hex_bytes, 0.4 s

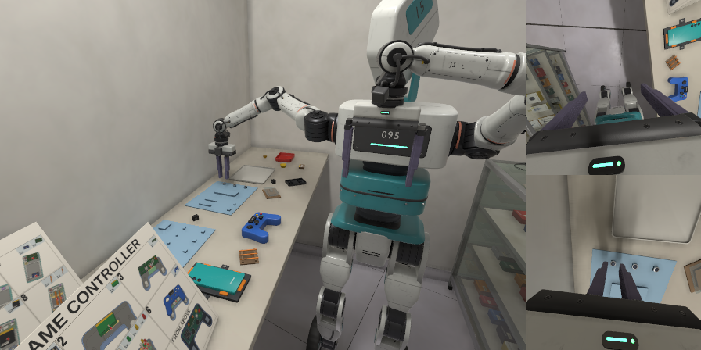R -203 557 1339, 0 100 0, 92 0 -38, 27. L 263 263 623, 0 100 0, -91 0 41, 128. Base. Camera 611, 0 38 92, 100 1 0

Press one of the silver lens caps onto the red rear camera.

7FB7F983D800800800CA1800800800800800800000800800800
